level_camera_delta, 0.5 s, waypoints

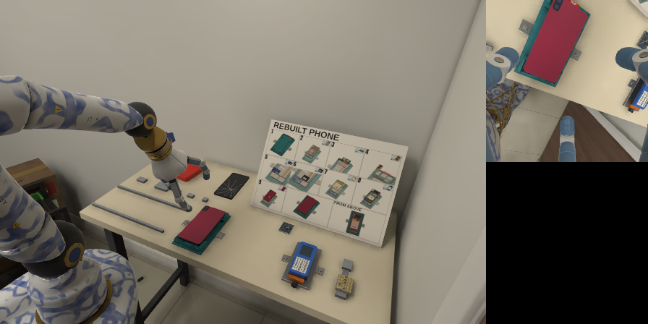R -140 478 666, 30 91 29, 88 -15 -45, 101, tips 0 -58 147, 51 30 146, -50 29 147. Base. Camera 1479, 1 51 86, 100 -2 0

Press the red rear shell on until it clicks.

done
